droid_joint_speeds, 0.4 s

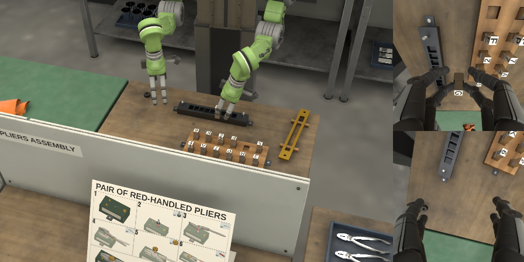R joints -3 -58 89 87 116 157 100, 348 -174 157, 2 5 -100, 96 28 4, 126, tips 18 -74 147, 18 74 147, -18 74 147, -18 -74 147. L joints -10 -42 76 79 141 143 -45, 377 75 117, -2 -29 -96, 100 -8 1, 34, tips 18 25 146, 18 -25 146, -18 -13 148, -18 14 148. Torso joints 748. Base. Camera 1652 297 1330, -68 -17 -71, -22 97 -3

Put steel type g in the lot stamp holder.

[0.00, -0.05, 0.09, -0.03, -0.04, 0.04, -0.04, 0.00, 0.000, 0.000, 0.000, 0.000, 0.000, 0.000, 0.000, 0.000, 0.000, 0.000, 0.000, 0.000, -0.78, -0.16, -0.07, 0.33, 0.09, -0.23, 0.92, 0.73, 0.000, 0.000, 0.000, 0.000, 0.000, 0.000, 0.000, 0.000, 0.000, 0.000, 0.000, 0.000, -0.016, 0.000, 0.000, 0.000]
